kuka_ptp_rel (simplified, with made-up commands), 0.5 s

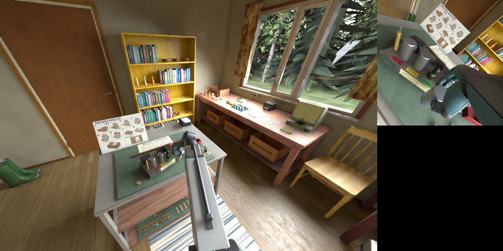R joints 32 95 61 24 -65 -41, 617 -262 141, 1 0 -100, 100 8 1, 33, tips 16 24 122, 24 71 123, 6 72 123, -7 28 64, -17 31 56. Torso joints 588. Base. Camera 24 114 797, 67 -54 -51, -63 -78 0

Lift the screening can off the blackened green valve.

PTP_REL {A1 1.53, A2 -5.39, A3 -11.9, A4 1.66, A5 4.32, A6 -4.14}
GRIP(17.5)
SET_middle({middle_x -0.5, middle_y 1.0, middle_z -0.5})
